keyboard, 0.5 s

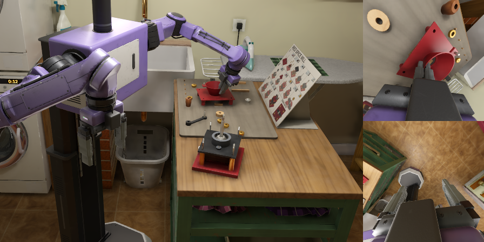R -164 542 830, 0 100 0, -62 0 -78, 94. L 220 768 1723, -25 91 32, -56 -41 72, 6. Base. Camera 851, 2 48 88, 100 -4 0

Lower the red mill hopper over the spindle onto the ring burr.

L> d3 r81 s6 q1 x6
